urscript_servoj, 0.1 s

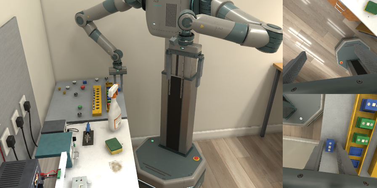R joints 26 71 -121 122 -5 -50 61, 77 -404 26, 0 0 -100, 67 -75 0, 33. L joints 74 57 -66 122 88 -103 63, 501 304 443, 0 0 -100, 0 -100 0, 128. Torso joints 931. Base. Camera 1478 745 948, -73 -49 -48, -55 83 -1
servoj([0.4501, 1.2323, -2.1056, 2.1322, -0.0820, -0.8651, 1.0650]) # right
rq_move(190) # right
servoj([1.2890, 0.9965, -1.1572, 2.1348, 1.5345, -1.7984, 1.1025]) # left
rq_move(0) # left
set_torso([0.931])
set_base([0.000, 0.000, 0.0000])

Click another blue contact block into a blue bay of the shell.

servoj([0.4445, 1.2242, -2.1029, 2.1179, -0.0842, -0.8597, 1.0699]) # right
servoj([1.2887, 0.9971, -1.1572, 2.1358, 1.5343, -1.7981, 1.1029]) # left
